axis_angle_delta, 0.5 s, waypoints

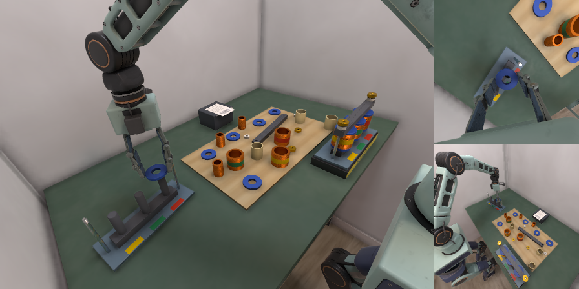R 558 250 939, 0 0 -100, -50 -87 0, 56. Base. Camera 130 384 1276, 64 -52 -57, -68 -73 -9

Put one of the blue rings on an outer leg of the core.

position: 0.0 -0.6 -3.4; rotation: 0.33 -0.91 0.26 0.2; gripper: 5.0
base: 0.0 0.0 0.0
